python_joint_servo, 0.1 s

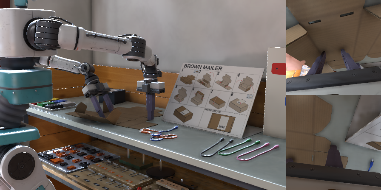R joints 80 22 -96 58 -93 77 -151, 586 -180 20, 0 -1 -100, 13 -99 1, 0. L joints 67 30 -90 94 -94 47 -28, 455 -30 19, 4 -58 -81, 100 7 0, 58. Torso joints 352. Base. Camera -578 -1350 393, 68 71 -16, 72 -69 0
right.servo_j([1.402, 0.383, -1.674, 1.013, -1.623, 1.349, -2.631])
right.gripper.move(0.000)
left.servo_j([1.175, 0.523, -1.577, 1.635, -1.649, 0.824, -0.492])
left.gripper.move(0.058)
torso.move(0.352)
base.move(0.000, 0.000, 0.000)

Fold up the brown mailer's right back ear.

right.servo_j([1.388, 0.371, -1.676, 0.996, -1.626, 1.336, -2.634])
left.servo_j([1.160, 0.509, -1.597, 1.619, -1.667, 0.821, -0.499])
left.gripper.move(0.060)
torso.move(0.351)
